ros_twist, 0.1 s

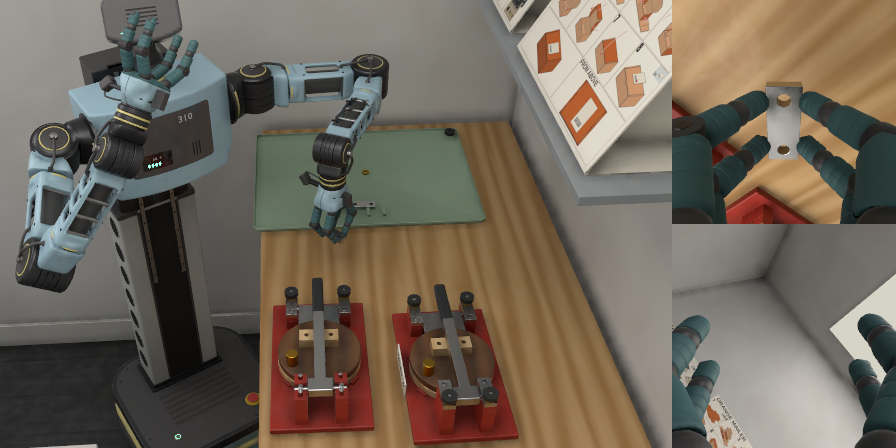R 350 -66 680, -25 60 76, 29 -70 66, 99, tips 19 -58 131, 19 58 131, -19 58 131, -19 -58 131. L 371 259 116, 0 1 -100, -29 96 0, 19, tips 18 17 131, 19 -18 131, -19 -18 131, -19 17 131. Base. Camera 1568 -523 1282, -65 43 -63, 55 83 0

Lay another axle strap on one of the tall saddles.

right_twist: {linear: {x: 0.001, y: -0.004, z: 0.000}, angular: {x: 0.00, y: 0.00, z: 0.00}}
right_gripper: {position: 0.100}
right_thumb: {thumb_x: 0.000, thumb_y: 0.000, thumb_z: 0.000}
right_index: {index_x: 0.000, index_y: 0.000, index_z: 0.000}
right_middle: {middle_x: 0.000, middle_y: 0.000, middle_z: 0.000}
right_ring: {ring_x: 0.000, ring_y: 0.000, ring_z: 0.000}
left_twist: {linear: {x: 0.081, y: -0.254, z: 0.050}, angular: {x: 0.00, y: 0.01, z: -1.13}}
left_gripper: {position: 0.004}
left_thumb: {thumb_x: 0.000, thumb_y: 0.000, thumb_z: 0.000}
left_index: {index_x: 0.000, index_y: 0.000, index_z: 0.000}
left_middle: {middle_x: 0.000, middle_y: 0.000, middle_z: 0.000}
left_ring: {ring_x: 0.000, ring_y: 0.000, ring_z: 0.000}
cmd_vel: {linear: {x: 0.000, y: 0.000}, angular: {z: 0.00}}
